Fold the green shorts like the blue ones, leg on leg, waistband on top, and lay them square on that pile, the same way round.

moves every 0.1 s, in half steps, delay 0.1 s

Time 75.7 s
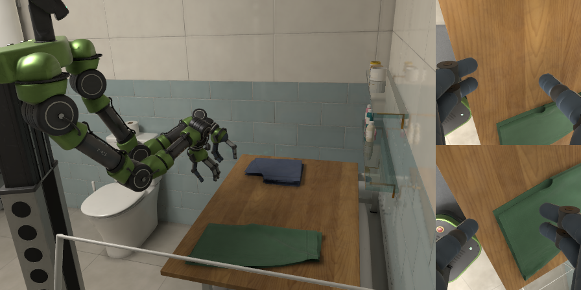C521 R485676615533594491580467450065t500459645i512540646m488541647e421636551 L506676670527596491585472456065t500542645i512460646m488459646e403649639

R560538437493494504500 L543538436495492515500
R560538433494492506500 L543540432497492514500
R560540430494492506500 L543540429497492514500
R559540424495492508500 L542542423498492515500
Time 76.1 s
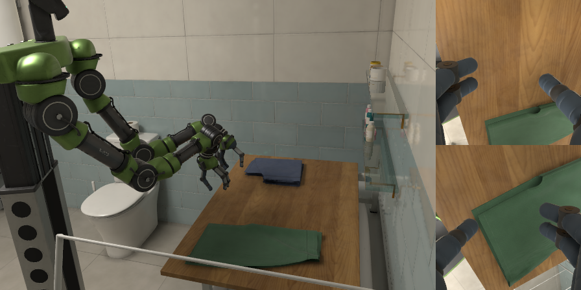C521 R495682605531594489583467455065t500459645i512540646m488541647e426634548 L513683659519598490589478460065t500542645i512460646m488459646e408648636

R555542422495492508500 L540542419499492514500
R552542417496492509500 L539542415499492514500
R549542416498492508500 L538540413501494513500
R546542411499492510500 L535540411500494512500
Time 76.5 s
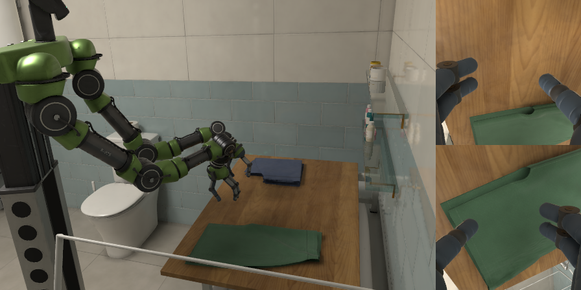C521 R504690592527596488587471459065t500459645i512540646m488541647e432633544 L519690647511599490592486464065t500542645i512460646m488459646e414646632

R542542411499492510500 L531540409502494511500
R536542410499492510500 L527540406504494510500
R532540410500492512500 L526538404504496510500
R527538411500494512500 L523536404505496509500
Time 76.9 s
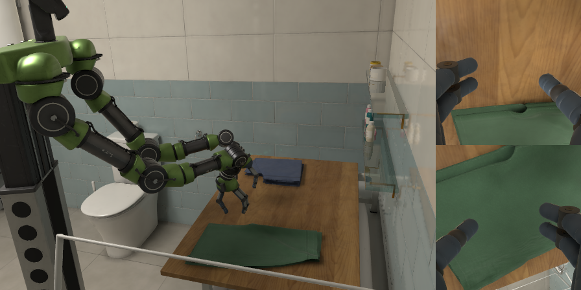C521 R510697578522597489590476463065t500459645i512540646m488541647e437631538 L524697632505600492594492467065t500542645i512460646m488459646e419644627

R521536412503494512500 L520534406504498507500
R515536413503494512500 L515534406504498507500
R512534416503494512500 L513530410505498504500
R508530420505494511500 L510528412505498504500
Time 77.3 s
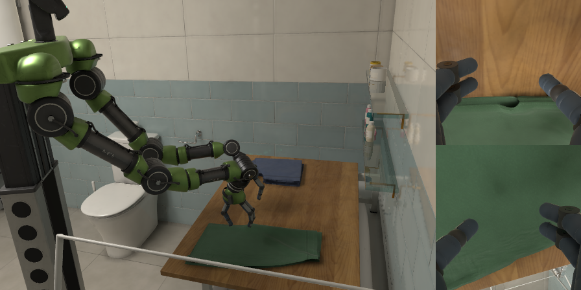C521 R513703565515598491592483466065t500459645i512540646m488541647e442629533 L527703617501600494595497468065t500542645i512460646m488459646e423641621

R504528422505494511500 L506528414505500504500
R500526427506496510500 L504524418504500502500
R498524431505496509500 L501522422504500502500
R496522437505496509500 L500520427504500502500
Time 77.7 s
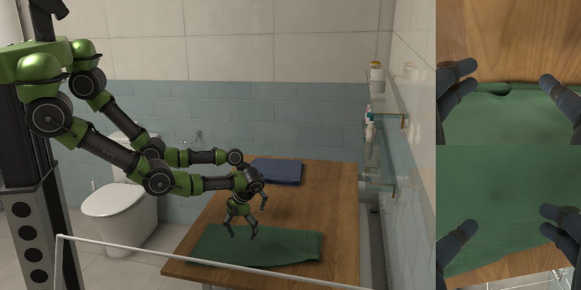C521 R514707554510599494594489468065t500459645i512540646m488541647e445628527 L528707606500600497595499468065t500542645i512460646m488459646e425639615

R495520442505496509500 L499518433
R494516448505496509500 L497516438504502500500
R492514453504498507500 L496514444
R491510459504498507500 L496512451504502500500
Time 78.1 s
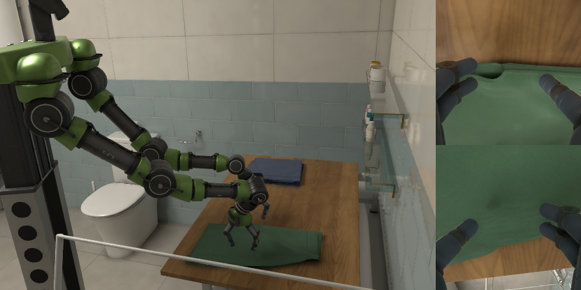C521 R514711544505600498595495470065t500459645i512540646m488541647e447627523 L528710594499600499595501468065t500542645i512460646m488459646e427638611

R490508464503498505500 L496510458
R491504477 L497506472
R493502488
R495500496501500502500 L497498495
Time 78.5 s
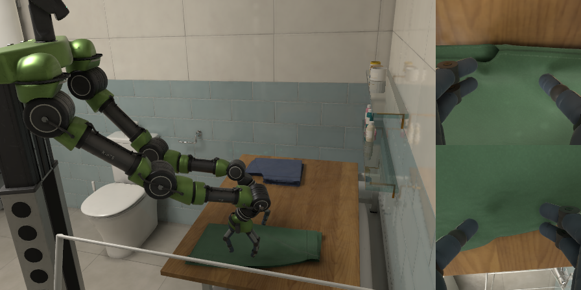C521 R513712540503600499596497471065t500459645i512540646m488541647e447627521 L527712589499600501595502468065t500542645i512460646m488459646e428637608

hold
hold
hold
hold
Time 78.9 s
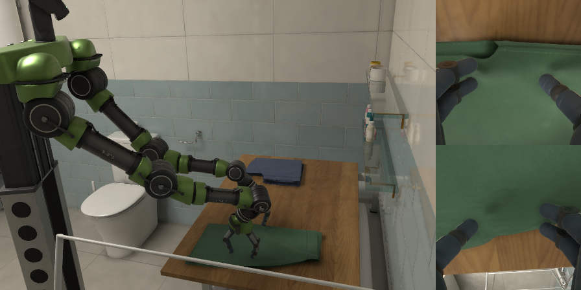C521 R513713540502600499596498471065t500459645i512540646m488541647e448626521 L527712589499600501595502467065t500542645i512460646m488459646e428637608

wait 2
R496496500 L497498502
R495496503
hold
L497498502
hold
